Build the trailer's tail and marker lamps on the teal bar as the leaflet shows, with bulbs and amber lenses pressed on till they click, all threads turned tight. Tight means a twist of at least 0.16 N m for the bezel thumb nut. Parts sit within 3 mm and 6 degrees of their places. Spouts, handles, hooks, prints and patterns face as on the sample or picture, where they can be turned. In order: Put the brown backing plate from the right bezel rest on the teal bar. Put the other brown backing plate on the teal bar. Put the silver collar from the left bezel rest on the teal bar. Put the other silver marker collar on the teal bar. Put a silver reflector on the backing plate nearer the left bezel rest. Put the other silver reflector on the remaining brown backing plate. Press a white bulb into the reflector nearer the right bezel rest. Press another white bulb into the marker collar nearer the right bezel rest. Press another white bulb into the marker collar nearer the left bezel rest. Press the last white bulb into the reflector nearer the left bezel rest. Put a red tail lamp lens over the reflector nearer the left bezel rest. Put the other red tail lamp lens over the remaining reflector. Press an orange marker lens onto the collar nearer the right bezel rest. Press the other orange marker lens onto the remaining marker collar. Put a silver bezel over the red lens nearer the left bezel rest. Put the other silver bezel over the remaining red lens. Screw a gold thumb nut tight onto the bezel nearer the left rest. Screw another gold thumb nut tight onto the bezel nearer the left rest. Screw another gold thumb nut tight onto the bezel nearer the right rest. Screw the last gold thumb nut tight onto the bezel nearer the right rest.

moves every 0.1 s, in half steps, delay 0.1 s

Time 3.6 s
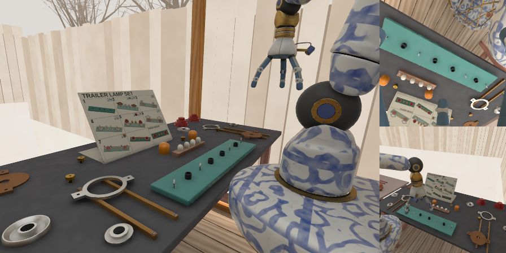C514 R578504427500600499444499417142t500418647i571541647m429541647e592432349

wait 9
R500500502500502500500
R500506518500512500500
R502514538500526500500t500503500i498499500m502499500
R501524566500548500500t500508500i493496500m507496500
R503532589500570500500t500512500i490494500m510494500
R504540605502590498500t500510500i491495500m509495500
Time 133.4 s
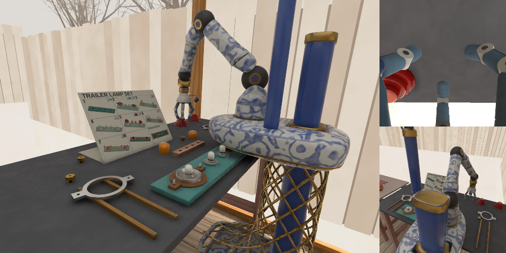C514 R493560552500600500410500456061t500461646i534519647m467519647e514440499

hold
hold
hold
hold
hold
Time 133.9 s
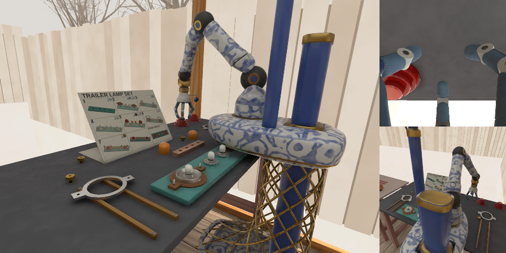C514 R493559554500600500410500456061t500461646i534519647m467519647e514440500

hold
R500498502
R498492518
R496486540
R493478570
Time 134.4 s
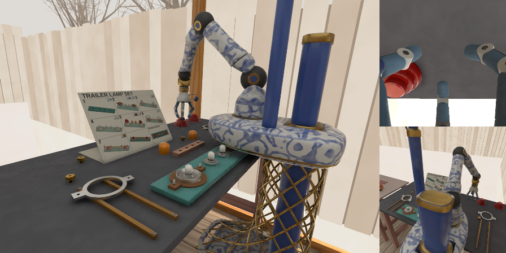C514 R493558558500600500410500456061t500461646i534519647m467519647e514441502

R489476593
R487486607
R487498607
R490506585
R492508558e492536535
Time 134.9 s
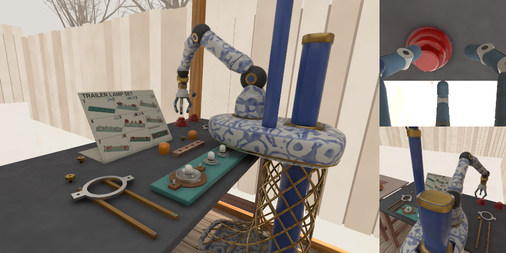C514 R490555583501600499410500456061t500461646i534519647m467519647e512451517

R495506528e495520514
hold
hold
hold
R502516504
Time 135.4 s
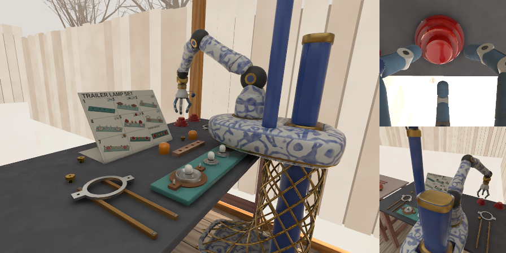C514 R489556587500600500410500456061t500461646i534519647m467519647e512454519

R503532506
R503542508
R501542506502500502500
R502534502
R500524500
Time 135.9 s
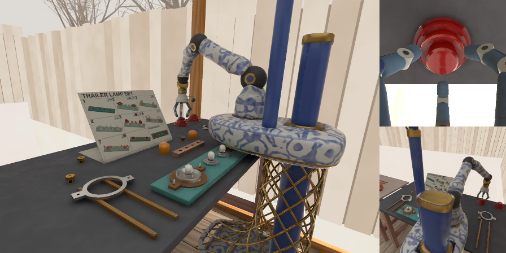C514 R490566588500600500410500456061t500461646i534519647m467519647e511459523

R500512500
hold
hold
Rt500502500i497499500m502498500
Rt500508500i492496500m507496500
Rt500512500i489494500m511494500
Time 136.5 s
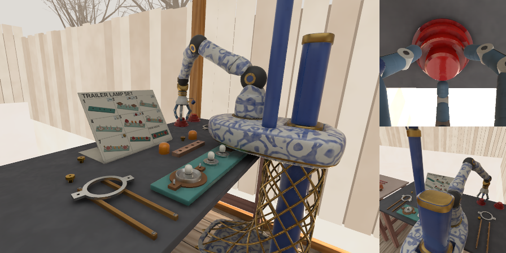C514 R490567588499600500410500456056t500464646i531518647m469518647e511460523

Rt500512500i490494500m510494500
Rt500502500i496497499m504498499
Rt500504497i493496496m508495496
Rt500508496i488493494m513492494
Ri489495495m511493495
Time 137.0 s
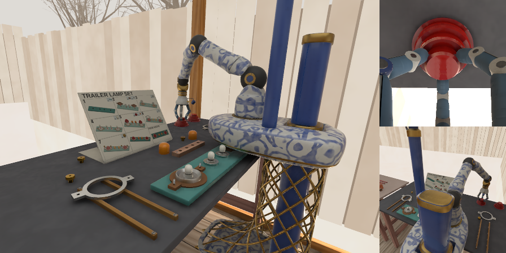C514 R490567588499600500410500456041t500471646i524513646m475514646e511460523

Rt500509497i489494496m512493495
hold
hold
R500478498
R503456492
R507452469
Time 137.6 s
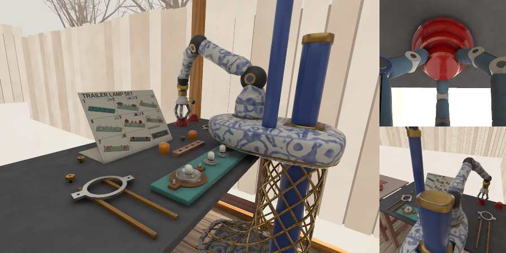C514 R490564588499600500410500456040t500471646i524513646m475514646e511457521

R514462439e505448448
R521468406
R528470380500500498500
R531472366
R533474365
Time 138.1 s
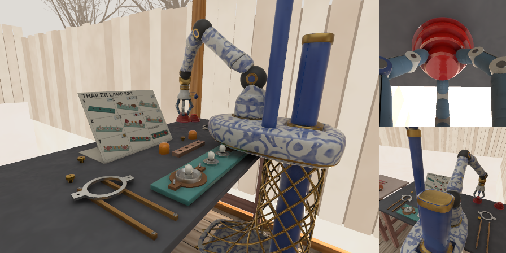C514 R495555566499600501410500456040t500471646i524513646m475514646e517439503

R531474364
R530476362e553444413
R524476362
R512478360
R496480361
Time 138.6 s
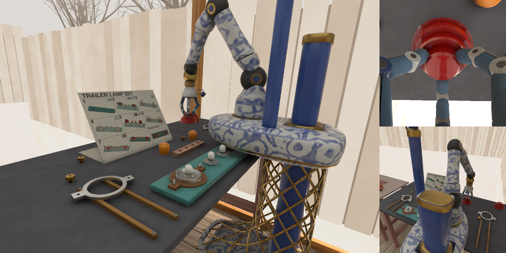C514 R502549530499600501410500456040t500471646i524513646m475514646e533424482

R482482362
R467484362
R459486363500500500500m511492495e526494444
R459488363e520498444
R468488360
